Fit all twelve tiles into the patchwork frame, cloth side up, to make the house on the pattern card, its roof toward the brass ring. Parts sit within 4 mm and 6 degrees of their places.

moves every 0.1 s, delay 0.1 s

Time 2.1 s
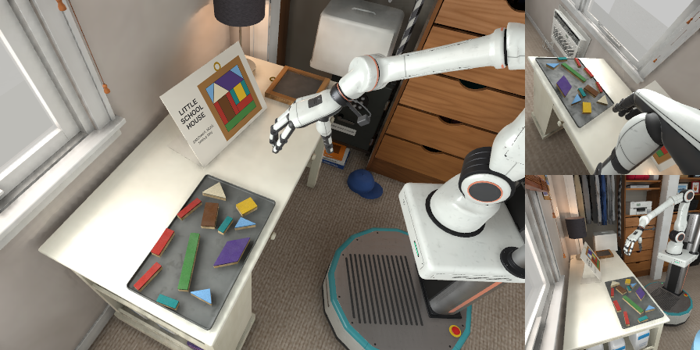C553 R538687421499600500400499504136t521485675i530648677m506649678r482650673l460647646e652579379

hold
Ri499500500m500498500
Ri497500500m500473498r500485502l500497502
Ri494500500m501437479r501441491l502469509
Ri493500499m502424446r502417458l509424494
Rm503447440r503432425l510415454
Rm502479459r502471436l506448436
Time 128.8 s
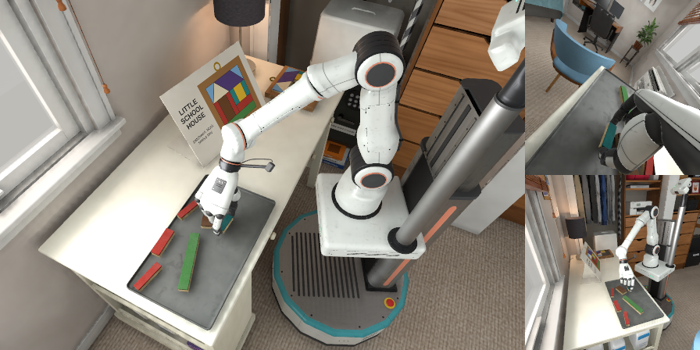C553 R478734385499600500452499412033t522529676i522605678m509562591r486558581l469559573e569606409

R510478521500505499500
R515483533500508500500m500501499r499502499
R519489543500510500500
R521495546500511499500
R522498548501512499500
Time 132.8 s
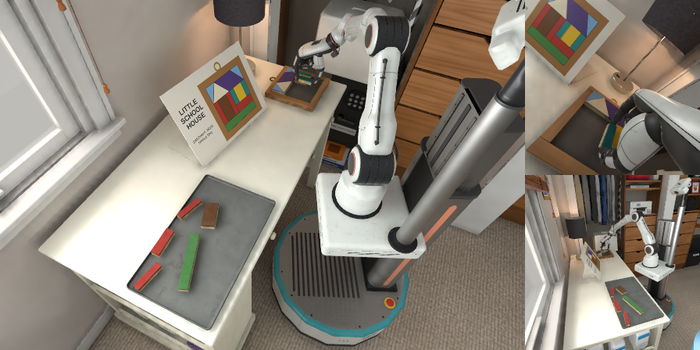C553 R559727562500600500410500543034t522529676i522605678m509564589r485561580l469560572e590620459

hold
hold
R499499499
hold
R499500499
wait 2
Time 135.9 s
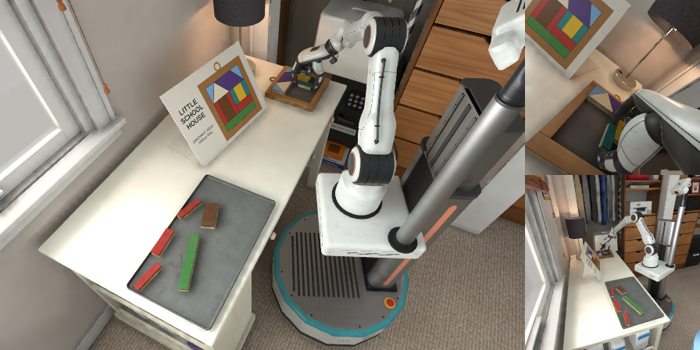C553 R559734563500600501410499543042t522523676i521610678m509563600r485558589l469557579e590622462

R502495498504500509500l501500502
R504494498506500513500l501500502
R504494498507500514500r500499502
R501495500505501511500
R496497502
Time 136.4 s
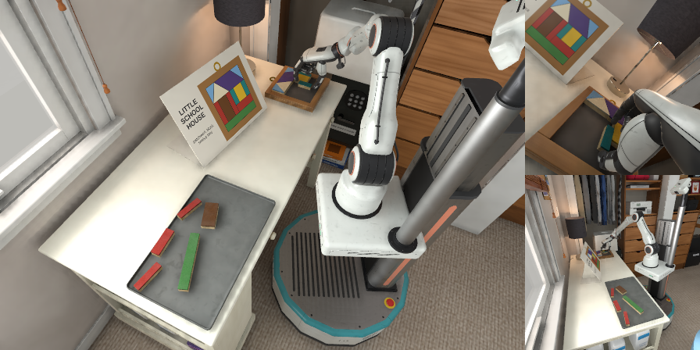C553 R559732563484598509411482542042t521523676i521610678m509562605r486558593l470556585e593621461

R491500504501500501500
R489500504
R491499504500500500500
R491499504
R492499503
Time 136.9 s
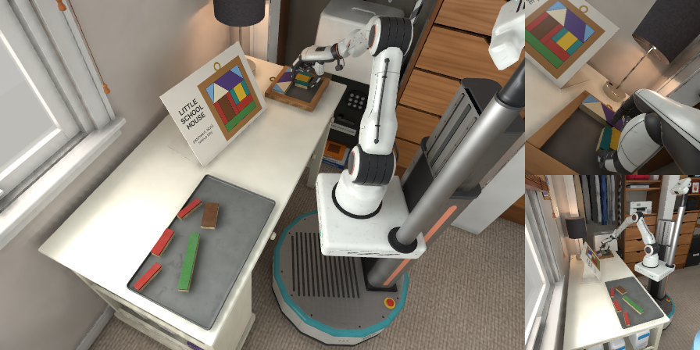C553 R555731565479597511412476542042t521523676i521610678m509562605r486557594l470556585e593622462

R494499501
R496499501
hold
hold
hold
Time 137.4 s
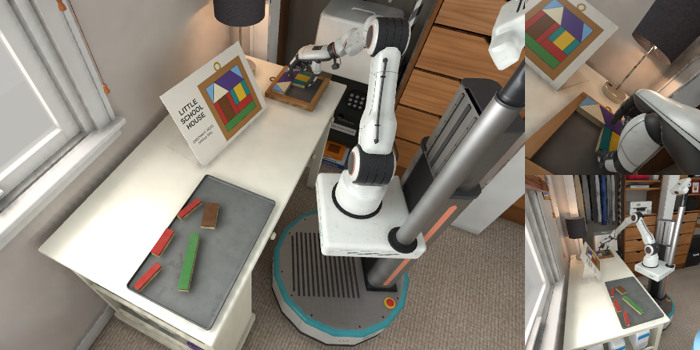C553 R552731566479597511412476542042t521523677i521610678m509562605r486557594l470556585e592623463

R502493498
R503487497
R501483497
R497483495499501499500t500498500i500502500
R491486487499503498500t500492500i500508500
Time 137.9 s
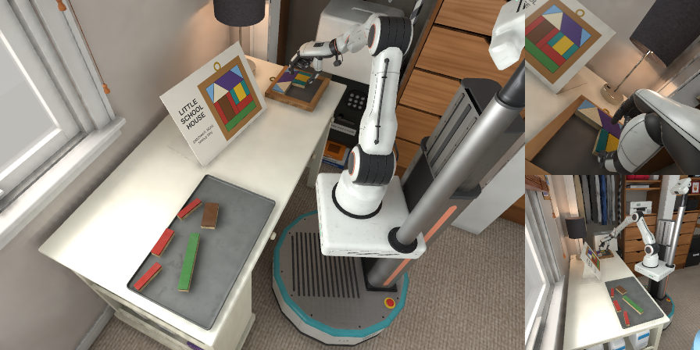C553 R553726566479597511413476543042t521523676i521610678m509562605r486557594l470556585e592621461

R486492478498504496500t500487500i500513500
R480494469497506494500t500487500i500512500
R476495463496508493500
R473494459495509493500
R472495457495509492500
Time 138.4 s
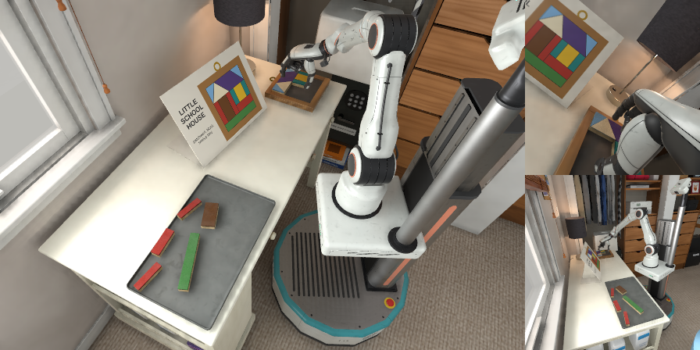C553 R544722550489599507417487554064t521508677i521625678m509562605r486557594l470556585e587612446

R471495456495509492500
R470495456495509493500
R472495458495509494500
R473495459494508495500
R474496460494508495500
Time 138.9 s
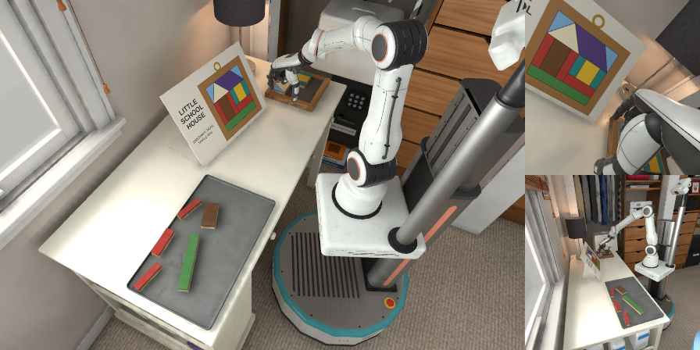C553 R529720527502600499427502568065t521507677i521625678m509562605r486557594l470556585e584605425

R475497461495509495500
R474497460495509496500
R473497457494509496500
R472497457494509496500
R473498456495510497500
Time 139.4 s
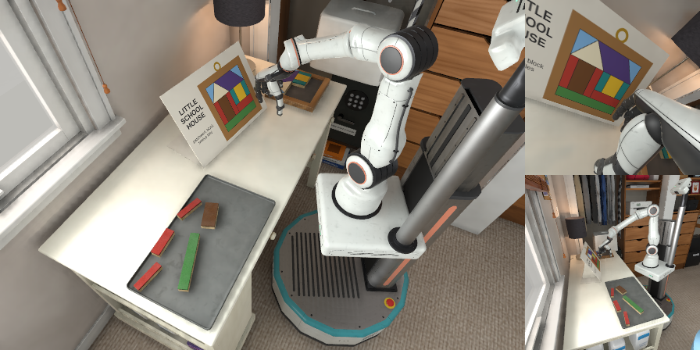C553 R515719504509599489441515579065t521507677i521625678m509562605r486557594l470556585e585604414

R473498457495510498500
R473498456495510498500
R473498457496509498500
R473499456496509499500
R474500457496510499500
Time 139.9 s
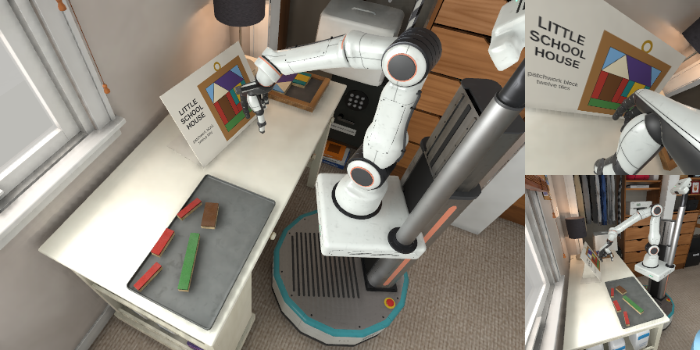C553 R500718480510598481457522588065t521507677i521625678m509562605r486557594l470556585e586604410

R473500456496510499500
R473500456497509500500
R474501456498509500500
R474501456498510500500
R474501456498510500500
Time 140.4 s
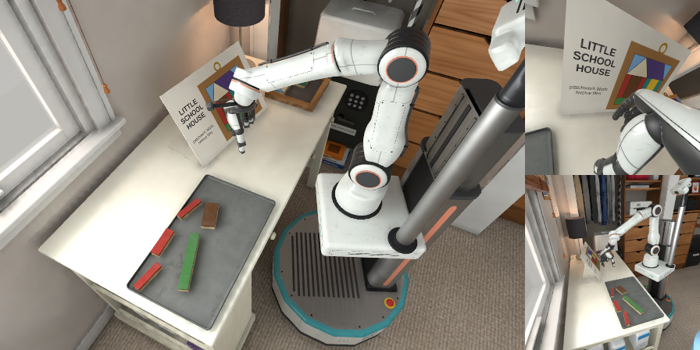C553 R485718456507597476474525593065t521507677i521625678m509562605r486557594l470556585e582604410

R474502456499509500500
R474502455500509500500
R474502455500509501500
R474502456501509501500
R474503455501510500500
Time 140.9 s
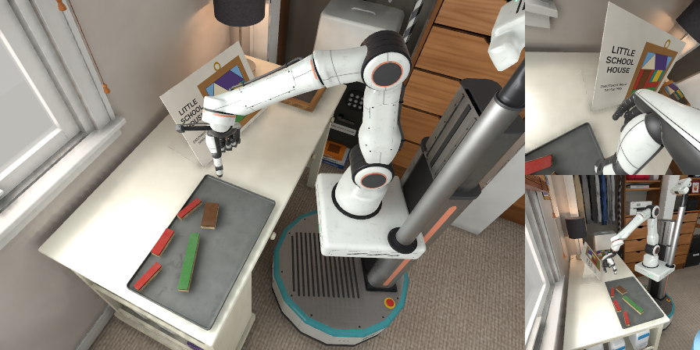C553 R470718432501597477491523597065t521507677i521625678m509562605r486557594l470556585e572605409

R474503455502510500500
R474504455502509500500
R474504454503509500500
R474504456503509500500
R474503455503509500500
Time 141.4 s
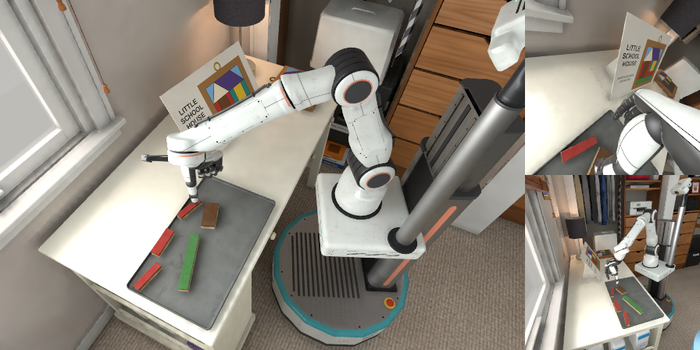C553 R455720407497599485510516598065t521507677i521625678m509562605r486557594l470556585e553611402

R474504455504509500500
R474504456504509499500
R474505457504509499500
R474507458504509499500
R475510460504508499500
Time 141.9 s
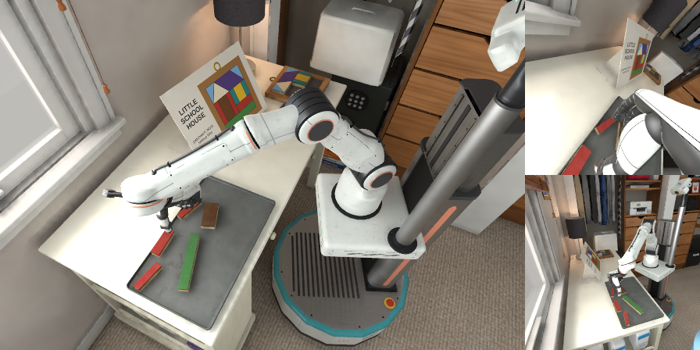C553 R440722383497600495528506596065t521507677i521625678m509562605r486557594l470556585e533626388

R478513465503507499500
R484515474502505499500
R490516486500503500500
R495513495
hold
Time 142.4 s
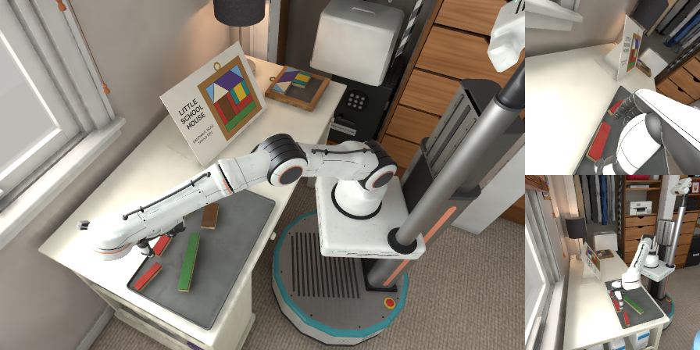C553 R431730368499600501539499592065t521507677i521625678m509562605r486557594l470556585e518650376

R500500501499500500500
hold
hold
hold
hold
hold
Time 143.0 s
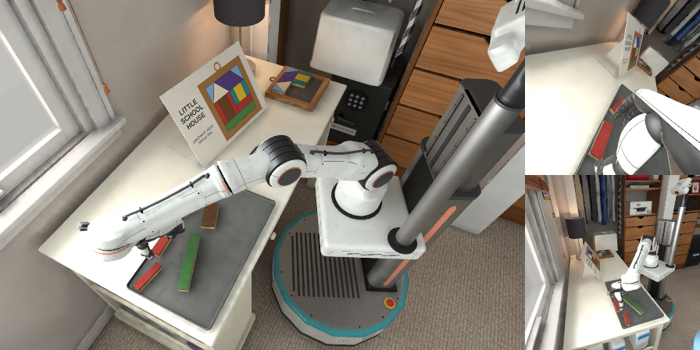C553 R431730368499600500539500592065t521507677i521625678m509562605r486557594l470556585e517651376

R502498503
hold
hold
hold
R500503501
R499506502
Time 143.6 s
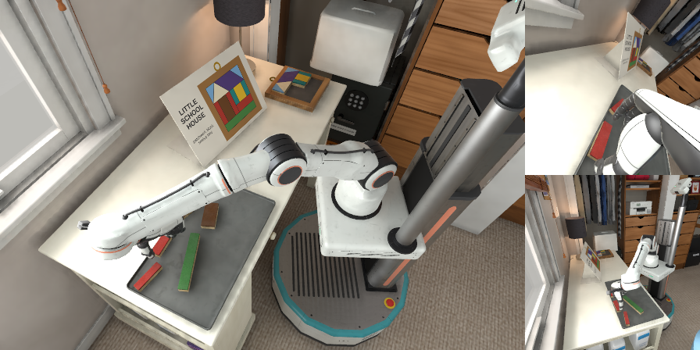C553 R431730369499600500539500592065t521507677i521625678m509562605r486557594l470556585e517650376

R499510502
R500512501
R501511501
R501508501
R501503501
